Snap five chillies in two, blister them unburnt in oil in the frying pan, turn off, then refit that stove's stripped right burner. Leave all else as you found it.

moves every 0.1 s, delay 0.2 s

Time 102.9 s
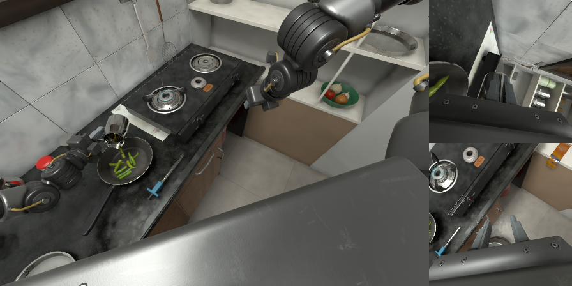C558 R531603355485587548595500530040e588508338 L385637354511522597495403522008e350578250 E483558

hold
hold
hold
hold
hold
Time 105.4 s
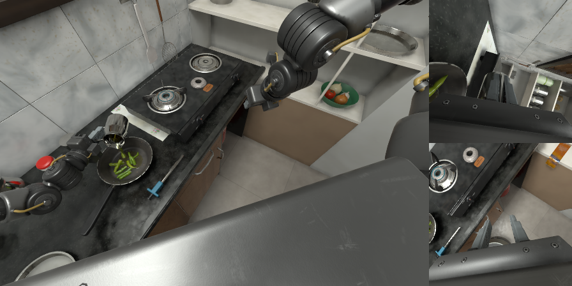C558 R531603355485587548595500530040e588508338 L385636353511518598496402518008e351580250 E483558

hold
hold
L500499500
L500499500499500499500
L500501500495500498500
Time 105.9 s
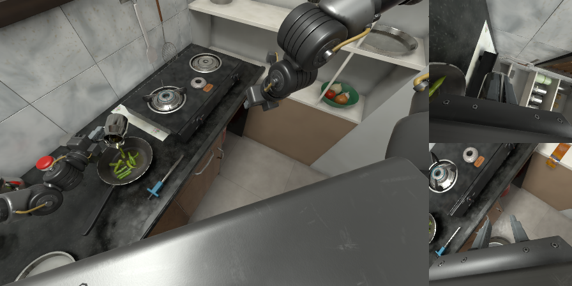C558 R531603355485587548595500530040e588508338 L385636353511516598496401516008e351581250 E483558

L500502501489500496500
L500504501484500495500
L500504501481501495500
L500504501479501495500e494467507
L500504500478500494500
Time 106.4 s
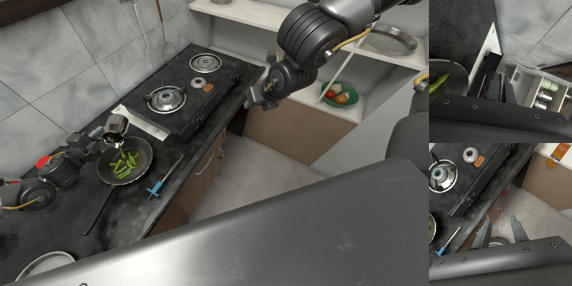C558 R531603355485587548595500530040e588508338 L385637354512532594492406533008e348572250 E483558

L501503498477500494500
L501503495476500494500
L502501493475500493500
L502500491475499493500
Re500500500 L503500490475500493500e510473525
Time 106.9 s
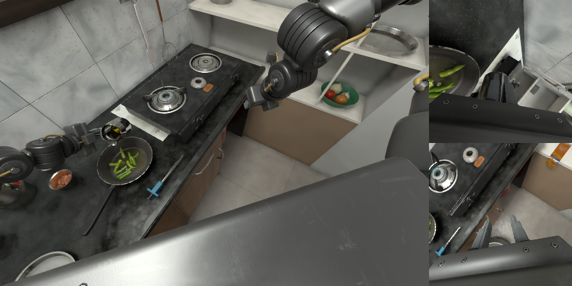C558 R531603355485587548595500530040e588508338 L385640353517565574484427567008e348557256 E483558

L502499490474500494500e512475527
L503495489474500494500e516478528
L504490488474500493500e517478528
L504478487475500493500e518475526
L503469487477499494500
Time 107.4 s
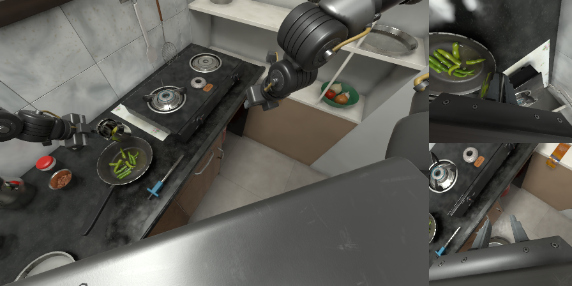C558 R531603355485587548595500530040e589507338 L386638347526588539478466591008e354544269 E483558

L503475491485499496500
hold
L501499499
hold
hold
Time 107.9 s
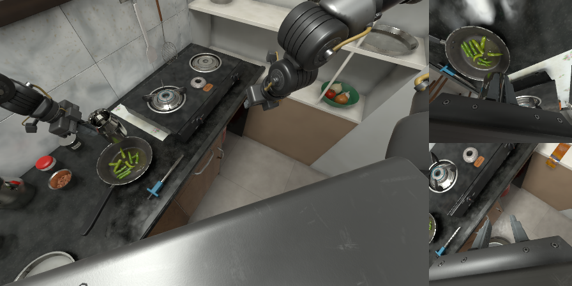C558 R531603355485587548595500530040e588508338 L387629343531594515475493597008e358537275 E483558

L498491502496494498500
L494483505493487497500
L489484512495480497500
L486493516498476499500
L483498518499474500500
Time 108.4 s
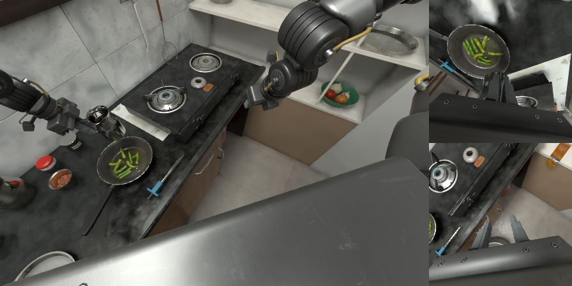C558 R531603355485587548595500530040e588508338 L385625345532594513464499593008e360535276 E483558

L482497520500474500500
L483497519501474499500
L483497518501474499500
L483496518501474500500e503501504
L483496518500474500500
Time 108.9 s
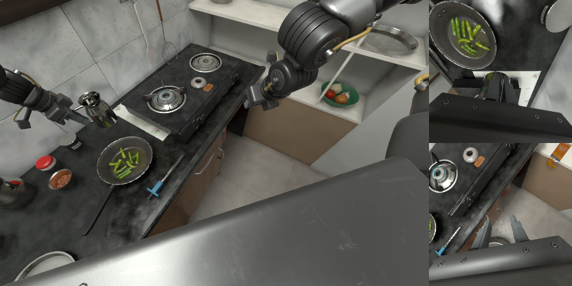C558 R531603355485587548595500530040e589508338 L376624354524594525426500568008e360539277 E483558

L482497519500474500500
L482499518500475500500
L484503517501477500500
L485508515501479500500
L486518512501483500500
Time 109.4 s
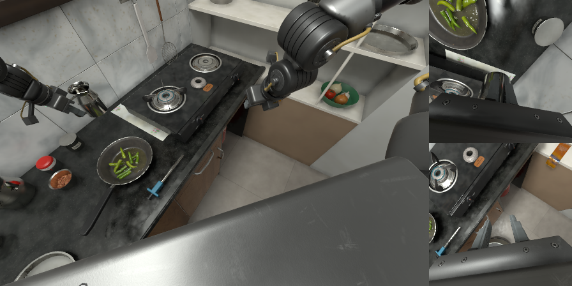C558 R531603355485587548595500530040e588508338 L367623364510594532404500528008e363541282 E483558

L487527510501488500500
L489540508501493500500
L491546506
L493550505500499500500
L494547504
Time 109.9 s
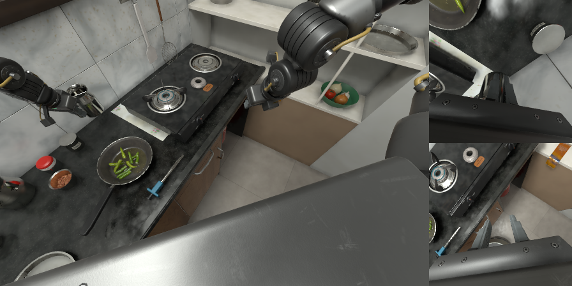C558 R531603355485587548595500530040e588508338 L361637369503594534400501505008e369553288 E483558

L497538503
L498526501501500501500
L499517500
L499515499501500501526
L500509500
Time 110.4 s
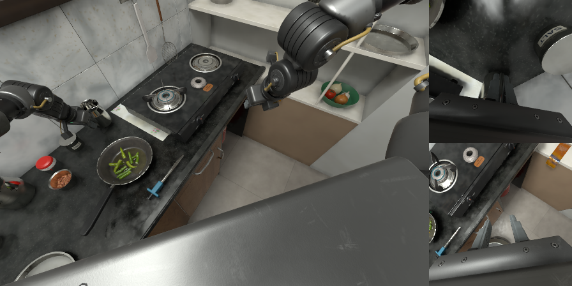C558 R531603355485587548595500530040e588508338 L358657371502594534400500504008e377567292 E483558

hold
L500500500500500500500
hold
hold
hold
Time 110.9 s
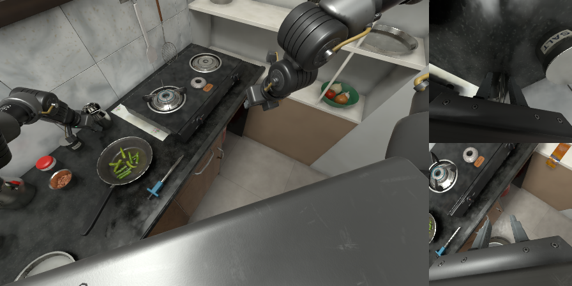C558 R531603355485587548595500530040e588508338 L358660371501594534400500504034e378569293 E483558

hold
L500484495e484482491
L500468489e470468482
L499454483e464458475
L502451479e467463474
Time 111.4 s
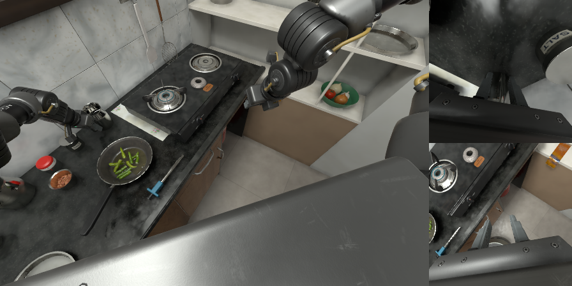C558 R531603355485587548595500530040e588508338 L358656370501594534400500504034e372563289 E483558

L509451478e471465473
L519455477e476468473
L530461476
L537466476
L537471476500503501500
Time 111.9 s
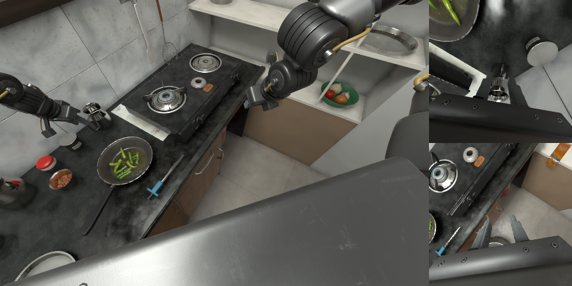C558 R531603355485587548595500530040e589508338 L363633359501594535400500504034e358546276 E483558

L534474477500507502500
L529479479500512503500
L524484483500516505500
L518488486501521508500
L513492488502525509500
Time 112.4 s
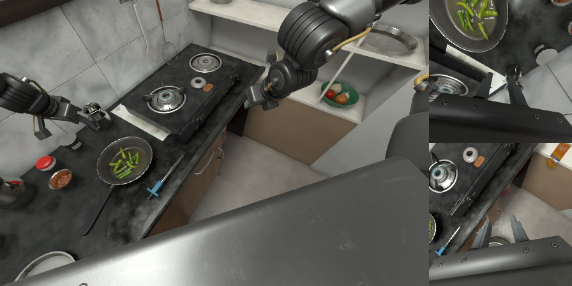C558 R531603355485587548595500530040e588508338 L380620348502593536401496516034e354538269 E483558

L509494489502528510500e497491493
L508495489502529511500e497492493
L508494490502529511500e497493493
L508496490502529510500e496494491
L508495490503529510500
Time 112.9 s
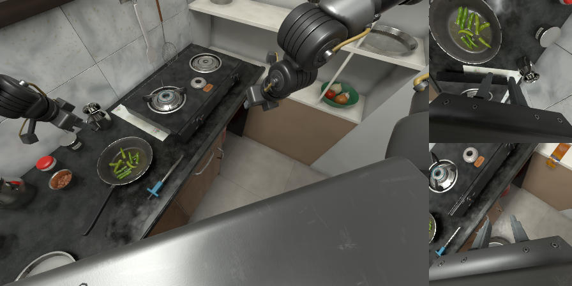C558 R531603355485587548595500530040e588508338 L386616342502592538421478557034e353535265 E483558

L508495489503530511500
L508495489503529511500
L508494490502529511500
L507495490502529511500
L508495490502529511500
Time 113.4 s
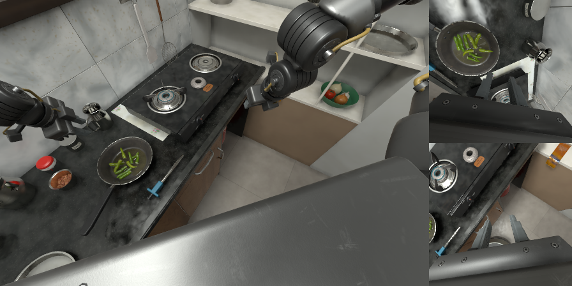C558 R531603355485587548595500530040e588508338 L390613337505591541464463586034e351532261 E483558

L508496489503529511500e498494493
L508495489503529512503
L507495489504529512500
L508495490504529512505
L507495490504528512500
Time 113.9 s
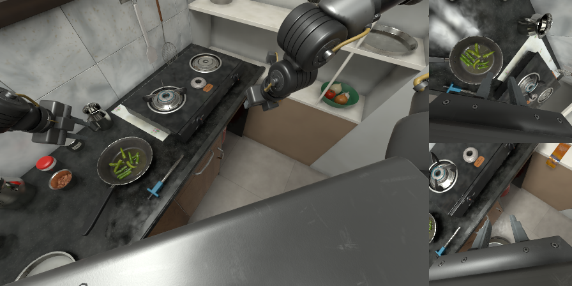C558 R531603355485587548595500530040e588508338 L394611331508591542519458589034e350530258 E483558

L508495490504528513506
L508495490505528513500e499495494
L508495490505528513500
L507494489505528513500
L507495489504528513504
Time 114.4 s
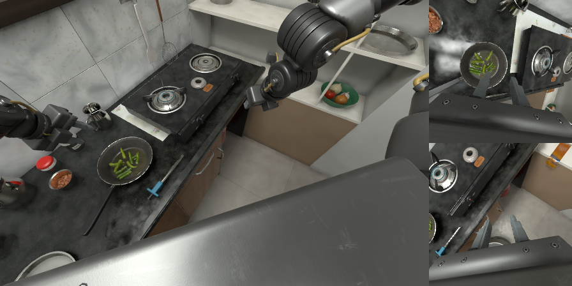C558 R531603355485587548595500530040e588508338 L397608326509589545567461563041e349528254 E483558

L508495490504528513500
L508495490504528513500
L508495490505528513500
L508495489505528513504e498497493
L508495489505528513500e499496494
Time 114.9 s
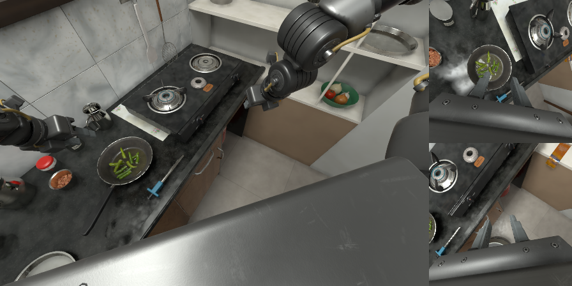C558 R531603355485587548595500530040e588508338 L401606321511588547596477519045e348528251 E483558

L507495490504526512500
L506497492503522510500
L505497494502516507500
L502498497501508504500
L501499499501503501500
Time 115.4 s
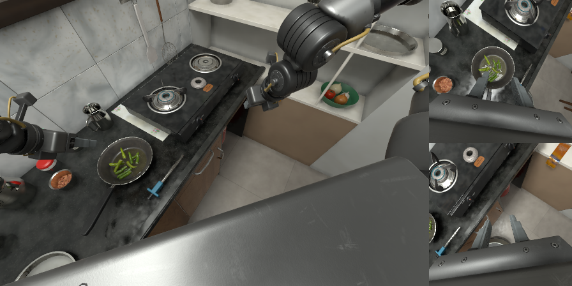C558 R531603355485587548595500530040e588508338 L405604316514587547597498475049e347527248 E483558

L500500500
hold
hold
hold
hold
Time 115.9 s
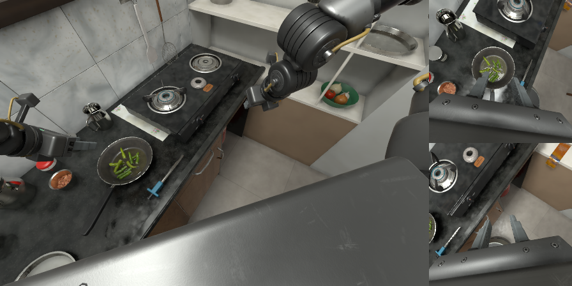C558 R531603355485587548595500530040e588508338 L405604316515587548595500470049e347527248 E483558

B496500504
B485500516
B469499533
R499497495 L500498494 B458498545
B457498545
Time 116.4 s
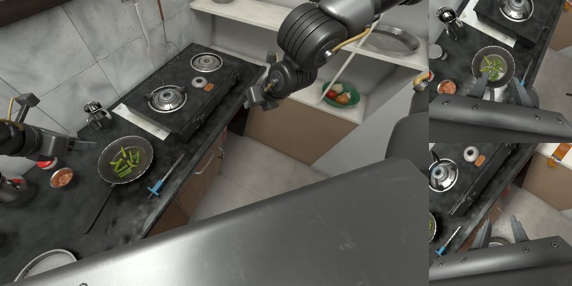C558 R531604354485587547595500530040e587508335 L405604315515587547595500470049e347527241 E483558

B468499532
B484500515
R503506510 L502503511
hold
hold
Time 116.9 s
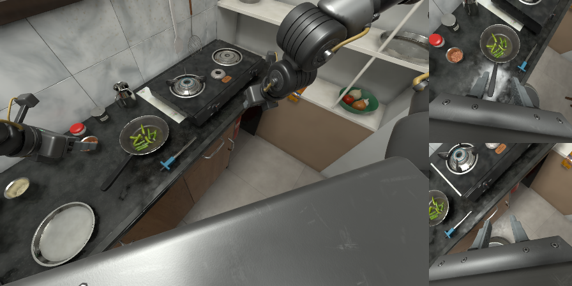C557 R530602356485586549595500530040e588508342 L405603316515586549596500470049e347528251 E483558

hold
hold
hold
hold
hold
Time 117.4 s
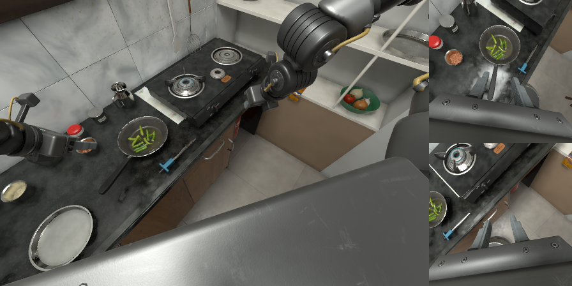C557 R531603355485586548595500530040e589508340 L405603316515586548595500470049e347528249 E483558

hold
hold
hold
hold
hold
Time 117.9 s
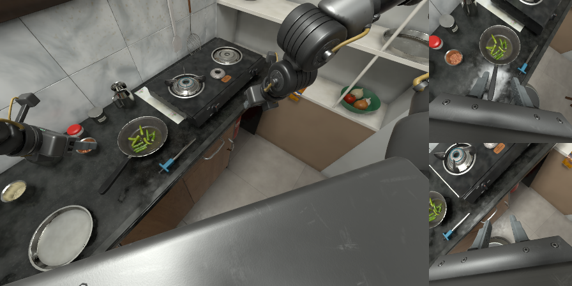C558 R531603355485587548595500530040e588508338 L405604316515587548595500470049e347527248 E483558

hold
hold
hold
hold
hold
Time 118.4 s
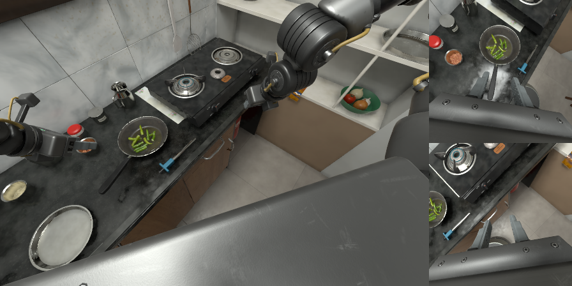C558 R531603355485587548595500530040e588508338 L405604316515587548595500470049e347527248 E483558

hold
hold
hold
hold
hold
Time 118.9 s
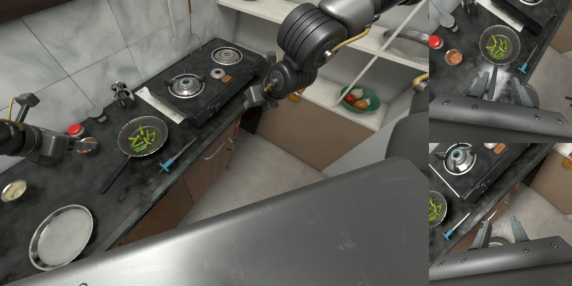C558 R531603355485587548595500530040e588508338 L405604316515587548595500470049e347527248 E483558

hold
hold
L499514500501500500503
L498529499502500499505
L498544498503499499500
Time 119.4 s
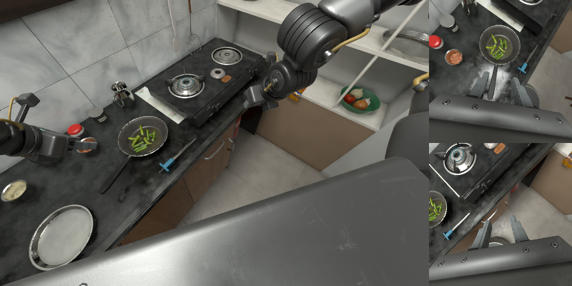C558 R531603355485587548595500530040e588508338 L405604316515586548595500470049e346529248 E483558

L497549498504499499503
L497553497504500499500e494538494
L496552497504500499500e495538490
L497551498504499499500
L497550497503499499503
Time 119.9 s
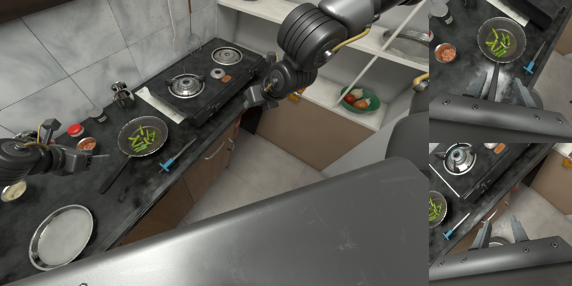C558 R531603355485587548595500530040e589508338 L404627315516584552596500471057e344547246 E483558

L498538498503500499500
L498528498
L499515499
L500505500501500500500
hold
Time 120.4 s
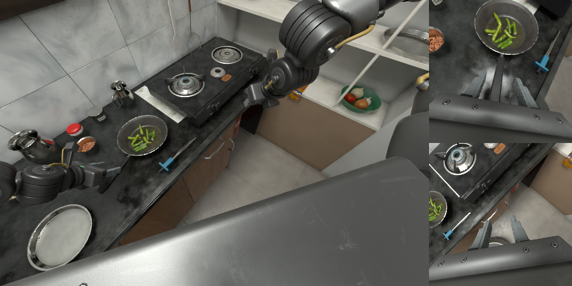C558 R531602355485587548595500530040e589507338 L403645314517581556596500471060e344559243 E483558

hold
hold
L502511508
L505523516500500500491
L506529520e511515525
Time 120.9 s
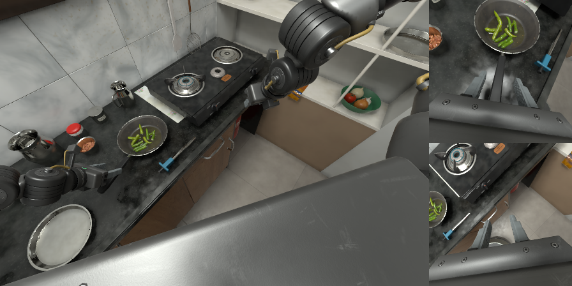C558 R531602355485587548595500530040e589507338 L403646315517581557596500471060e344560244 E483558

L506527519500500500480
L505523516
L504520512
L502510507
hold
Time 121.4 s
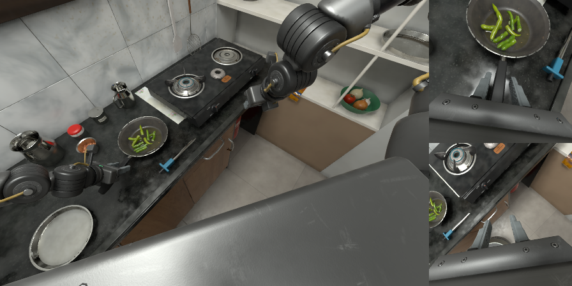C558 R531604355485587548595500530040e588508338 L405661323517581556596500471040e349569254 E483558

hold
L500499500500500500460
hold
hold
L500500500
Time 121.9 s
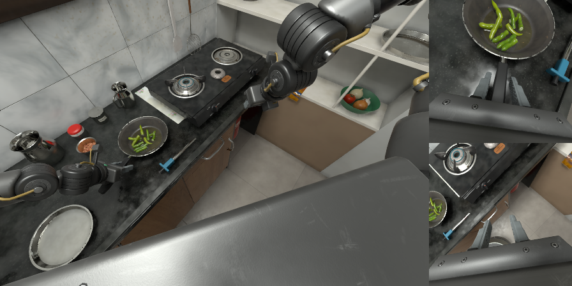C558 R531603355485587548595500530040e588508338 L406662325517581557596500471039e349570255 E483558

hold
hold
hold
hold
hold
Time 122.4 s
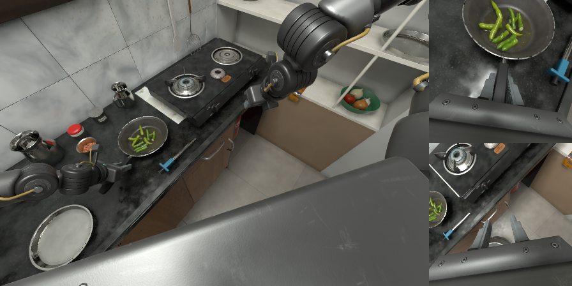C558 R531603355485587548595500530040e588508338 L406662325517581557596500471024e349570255 E483558

R496510508504496503500 L500490501502500499500
R491521516507493505500 L501478502503500499500
R489529521510491507500 L502464504
R489530523511489508500 L505453509504500499500
R490531523512489508500 L506447509504500499500
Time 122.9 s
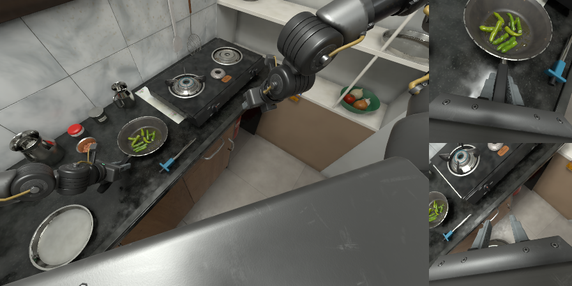C558 R529609359478583552593502536040e594520341 L406658325517581557596500472025e349566254 E483558

R489530522512489508500 L507446508e496468501
R489529521512489509500 L507447510
R489529523512490509500e536563477 L508451512
R491528524513490508500 L511457517
R489528524513489508500 L514463521
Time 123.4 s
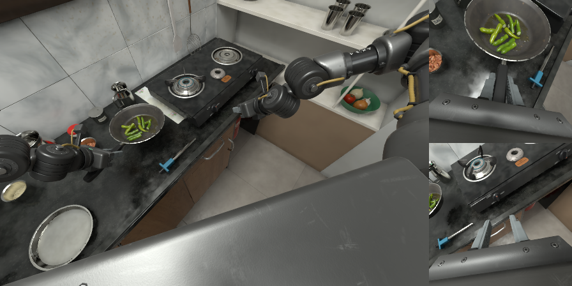C558 R522624370458568560584506553040e613553335 L408634328517581557596500472024e348550257 E483558

R490528523513489509500 L516472526
R489528522513489509500 L519479530
R489529522513489509500 L522487535503501499500
R489529521512489509500 L525493540e522498533
R490525518511491507500 L526497542504502499500e524502534
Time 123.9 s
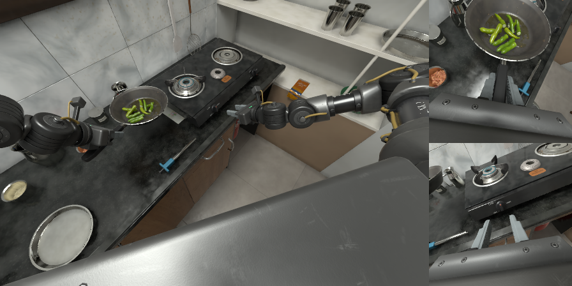C558 R516639382439548562573504569040e613574331 L415620340517581557596500472024e355541271 E483558

R492520514509493506500 L526498543e526503533
R495511507505496504500 L526498542e527504531
R498504501502498501500 L526498541503501499500e528505529
L527498541e529506527
L526498542e532507528
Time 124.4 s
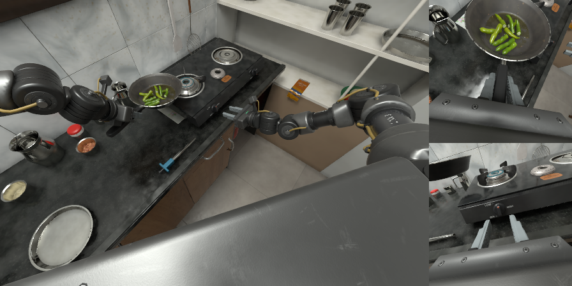C558 R513649389427533560563500577040e607583331 L428620362518580557595500470024e371541289 E483558

L526499543e533507525
L526499543504501499500e534506523
L526499543e536507522
L524498541e536509520
L520497534504500500500
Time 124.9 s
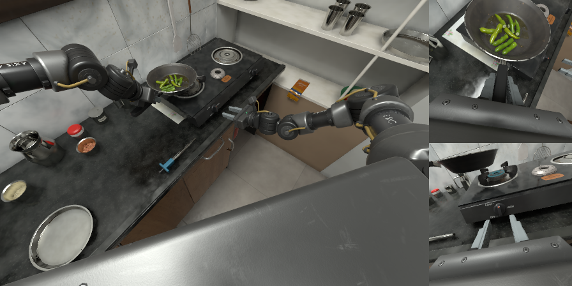C558 R512649389427533560563500578040e607583332 L442621383520581556595499468024e390543303 E483558

R500499499 L514497525
L507497513
hold
hold
L499497499503501499500
